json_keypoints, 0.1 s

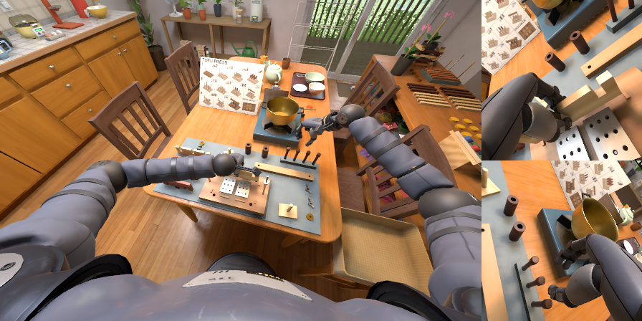R 638 -231 183, 0 0 -100, 82 57 0, 34, tips 15 22 125, 24 71 125, 6 71 126, -10 40 66, -21 39 59. L 500 48 100, 0 0 -100, -98 17 0, 7, tips 15 -34 124, 23 -56 126, 6 -56 125, -10 -43 56, -22 -42 51. Base. Camera 123 5 700, 59 5 -81, 8 -100 0
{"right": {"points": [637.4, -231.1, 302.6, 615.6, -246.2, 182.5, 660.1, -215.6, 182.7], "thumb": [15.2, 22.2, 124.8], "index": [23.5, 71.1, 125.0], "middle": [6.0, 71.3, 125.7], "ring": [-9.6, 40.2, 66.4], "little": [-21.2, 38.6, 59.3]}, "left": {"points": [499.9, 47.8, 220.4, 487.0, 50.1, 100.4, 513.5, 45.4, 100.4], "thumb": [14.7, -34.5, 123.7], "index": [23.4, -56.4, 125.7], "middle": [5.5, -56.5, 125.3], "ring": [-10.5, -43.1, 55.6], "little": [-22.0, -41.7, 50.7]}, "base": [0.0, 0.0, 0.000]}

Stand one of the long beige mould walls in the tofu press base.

{"right": {"points": [637.4, -230.8, 302.7, 615.6, -245.9, 182.6, 660.1, -215.3, 182.8], "thumb": [15.3, 22.2, 124.8], "index": [23.3, 71.0, 125.9], "middle": [6.0, 71.5, 125.7], "ring": [-9.7, 39.6, 65.9], "little": [-21.0, 38.6, 59.2]}, "left": {"points": [498.5, 45.7, 211.3, 488.7, 47.2, 91.3, 508.4, 43.7, 91.3], "thumb": [16.1, -50.3, 118.0], "index": [21.8, -48.2, 122.7], "middle": [6.0, -49.5, 121.3], "ring": [-10.7, -43.4, 55.4], "little": [-21.6, -41.7, 50.7]}}
